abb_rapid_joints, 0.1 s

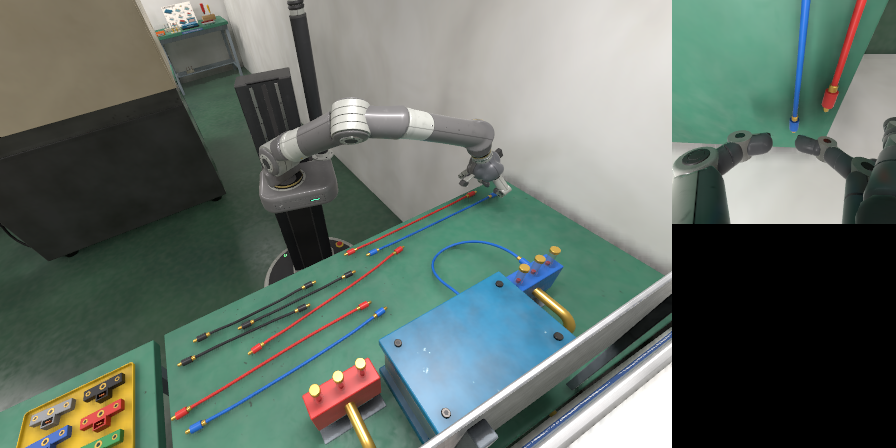R joints -38 56 54 80 -58 47 -110, 262 726 68, -8 44 -90, -97 -24 -3, 26, tips 0 -26 157, 30 124 157, 0 24 160, -30 122 159. Torso joints 682. Base. Camera 1047 119 811, -72 3 -70, 16 98 -12
MoveAbsJ [-37.9,56.2,54.0,80.3,-58.0,47.5,-109.6], vmax, fine, tool0;
g_MoveTo 26.3;
Set_thumb [0.0,-26.1,157.4];
Set_index [30.3,124.2,157.1];
Set_middle [0.0,23.6,160.0];
Set_ring [-30.3,122.4,159.1];
Set_torso [682.3];
Set_base [0.0,0.0,0.0];

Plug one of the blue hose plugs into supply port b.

MoveAbsJ [-39.9,59.4,54.8,77.4,-58.2,48.1,-114.3], vmax, fine, tool0;
Set_thumb [0.0,-26.2,157.4];
Set_index [30.3,123.9,157.1];
Set_middle [0.0,23.4,160.0];
Set_ring [-30.3,124.8,156.8];
Set_base [0.1,0.0,0.0];
